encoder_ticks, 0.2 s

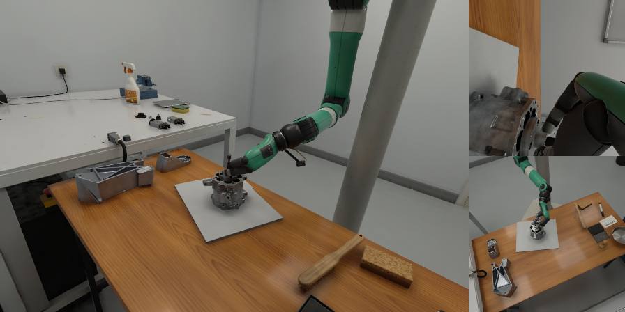R joints -54 -27 119 -55 -51 -3, 430 182 857, 71 -44 -54, 54 84 2, 12, tips 22 35 153, 24 78 155, 9 56 79. Camera 456 900 1224, -5 -91 -41, -100 3 6
1432,1738,3403,1418,1472,2015,12,22,35,153,24,78,155,9,56,79

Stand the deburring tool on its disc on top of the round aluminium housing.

1402,1737,3416,1411,1441,2025,24,22,25,153,22,90,155,9,55,83
